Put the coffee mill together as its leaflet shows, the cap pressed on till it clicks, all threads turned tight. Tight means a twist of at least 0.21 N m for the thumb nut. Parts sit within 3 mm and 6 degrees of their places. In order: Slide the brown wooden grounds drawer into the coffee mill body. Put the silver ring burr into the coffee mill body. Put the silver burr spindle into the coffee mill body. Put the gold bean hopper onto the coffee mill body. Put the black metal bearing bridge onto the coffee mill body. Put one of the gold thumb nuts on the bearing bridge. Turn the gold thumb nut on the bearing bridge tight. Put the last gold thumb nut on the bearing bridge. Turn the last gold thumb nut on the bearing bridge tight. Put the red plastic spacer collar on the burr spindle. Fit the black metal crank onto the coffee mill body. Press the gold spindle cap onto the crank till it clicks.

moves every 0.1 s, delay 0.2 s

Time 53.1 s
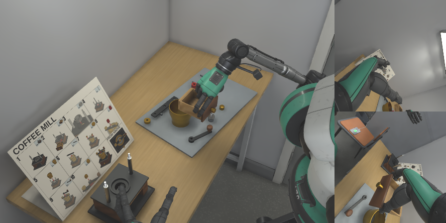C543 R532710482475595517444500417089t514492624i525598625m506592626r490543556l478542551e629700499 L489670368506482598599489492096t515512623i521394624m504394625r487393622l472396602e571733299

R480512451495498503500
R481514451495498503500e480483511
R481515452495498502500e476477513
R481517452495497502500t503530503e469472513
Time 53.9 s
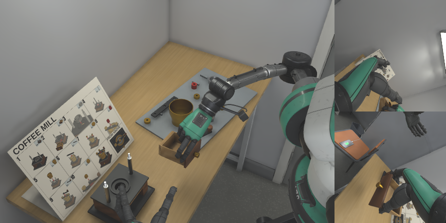C543 R516721440470595503449487415089t515491624i525598625m506592626r490543556l478542551e609685509 L489670368505482598599489492096t515512623i521394624m504394625r487393622l472396602e571733299

R483527455500499500500e429451483
R484528455501498500500e429468473
R484530454503498500500e428481463
R482532458506499500500e431487455
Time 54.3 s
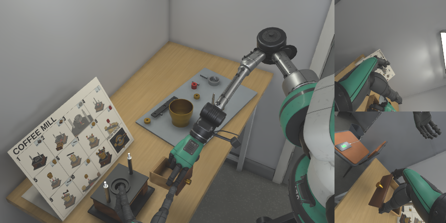C543 R509731422470595502450487414089t515491624i525598625m506592626r490543556l478542551e582662506 L489670368505482598599489492096t515512623i521394624m504394625r487393622l472396602e571733299

R480532464508500500500e440493453
R480531473508500501500e453502459
R482525488506500501500e473509474
R483515500
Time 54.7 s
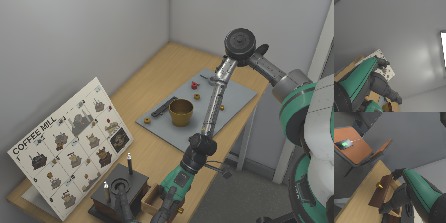C543 R503744405472596509452494413089t516491624i525598625m506592626r490543556l478542551e554655489 L489670368506482598599489492096t515512623i521394624m504394625r487393622l472396602e571733299

R490507505501500501500t501530503i498483502
R496503503501500501500
hold
hold
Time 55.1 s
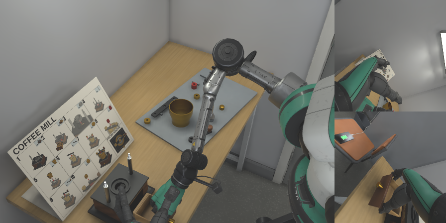C543 R497752402472595514452499412089t516491624i524598625m506592626r490543556l478542551e547658482 L488670368506482598599489492096t515512623i521394624m504394625r487393622l472396602e571733299

R498502504
R496505508501500499500
R495506510t500529503i500482502
R494505510501500499500
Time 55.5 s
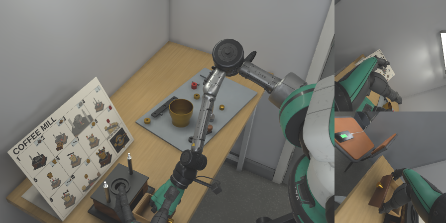C543 R496753403471595515452499413089t515491624i523598625m506592626r490543556l478542551e547658482 L489670368506482598599489492096t515512623i521394624m504394625r487393622l472396602e571733299

R492503509501501499500
R490501507
R490499506
R491499505
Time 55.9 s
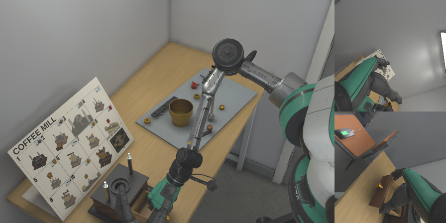C543 R494755407473595516451501413089t514491624i524598625m506592626r490543556l478542551e547658481 L489670368506482598599489492096t515512623i521394624m504394625r487393622l472396602e571733299

R494499503
hold
hold
R497500502t497529503i498483502
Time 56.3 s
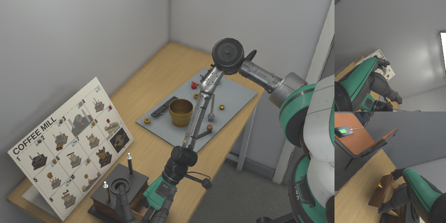C543 R491755408474595517451502413089t517491624i525597625m506591626r490543556l478542551e546656480 L489670368506482598599489492096t515512623i521394624m504394625r487393622l472396602e571733299

R498500502
R501499500
R505499498500500501500
R508499496
R510499494
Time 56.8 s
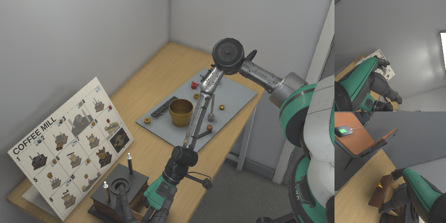C543 R491755408473595517451502413089t515491624i525597625m506591626r490543556l478542551e546656480 L489670368506482598599489492096t515512623i521394624m504394625r487393622l472396602e571733299

R510498493
R509498494500499501500
R506499497
Rt502529504i498483502m501491500
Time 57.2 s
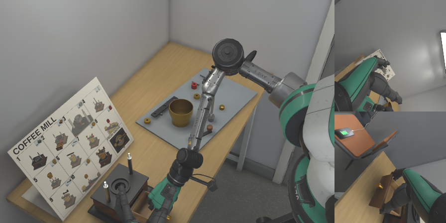C543 R495755406473595517451501413089t513491624i525597625m505592626r490543556l478542551e547658482 L489670368506482598599489492096t515512623i521394624m504394625r487393622l472396602e571733299

hold
hold
Rt503529502i498484501m500488499
Rt502519496i500491499m500493498
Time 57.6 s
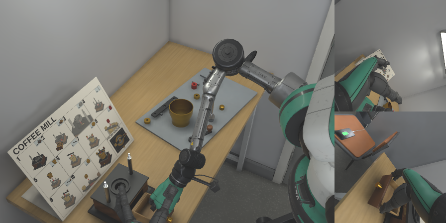C543 R496755406472595516452501412070t513504627i523589626m506588626r490543556l478542551e547659482 L489670368506482598599489492096t515512623i521394624m504394625r487393622l472396602e571733299

R501501500t500484497i501510499m500509499r500500502l500499502
Rr500498507l501498506
hold
Rl500499504
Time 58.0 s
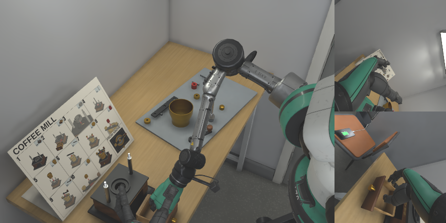C543 R496755406472595516452501412054t515516625i523584626m506585625r490542557l478541552e547659482 L489670368506482598599489492096t515512623i521394624m504394625r487393622l472396602e571733299

Rt500497499i500502499r500500502
R500498500t500493500i500507500m500506500r500500502l500500502
R500496500t500488499i500509500m500512500r500500502
R501495500t500487498i500512499m500514500r500500502
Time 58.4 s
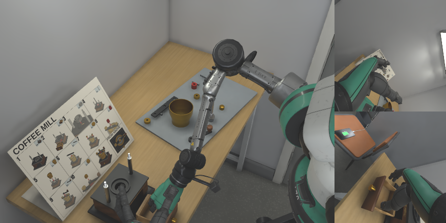C543 R496755406472595516452501412075t515502624i524592625m506592625r490541563l478539557e547659482 L489670368506482598599489492096t515512623i521394624m504394625r487393622l472396602e571733299

R501496501500499500500t500491499l500500501
R502497502i500505499
R503499503499498499500
R503500504499497499500
